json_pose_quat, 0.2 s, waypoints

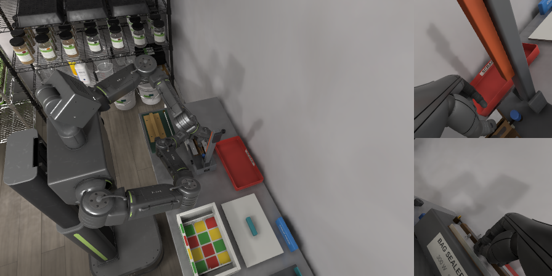R 486 179 926, 51 29 -81, 70 41 59, 0, tips 10 44 102, 18 44 106, 4 48 106, -11 40 103, -23 40 92. L 531 57 984, 0 0 -100, -99 17 0, 12, tips 13 -22 104, 13 -57 105, 6 -36 63, -9 -34 55, -18 -33 50. Base. Camera 232 -575 1978, 26 54 -80, 93 -35 7
{"right": {"position": [0.486, 0.179, 0.926], "rotation": [0.156, 0.476, 0.824, 0.266], "gripper": 0.000, "thumb": [0.010, 0.044, 0.102], "index": [0.018, 0.044, 0.106], "middle": [0.004, 0.048, 0.106], "ring": [-0.011, 0.040, 0.103], "little": [-0.023, 0.040, 0.092]}, "left": {"position": [0.531, 0.057, 0.984], "rotation": [0.000, 0.646, -0.764, -0.003], "gripper": 0.012, "thumb": [0.013, -0.022, 0.104], "index": [0.013, -0.057, 0.105], "middle": [0.006, -0.036, 0.063], "ring": [-0.009, -0.034, 0.055], "little": [-0.018, -0.033, 0.050]}, "base": [0.000, 0.000, 0.000]}

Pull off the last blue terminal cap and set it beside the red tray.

{"right": {"position": [0.488, 0.178, 0.916], "rotation": [0.152, 0.478, 0.825, 0.260], "thumb": [0.014, 0.044, 0.102], "index": [0.017, 0.038, 0.104], "middle": [0.004, 0.043, 0.105], "ring": [-0.010, 0.038, 0.102]}, "left": {"position": [0.522, 0.032, 0.961], "rotation": [0.003, 0.645, -0.764, -0.002], "index": [0.013, -0.056, 0.105], "middle": [0.005, -0.036, 0.062], "little": [-0.018, -0.033, 0.049]}}
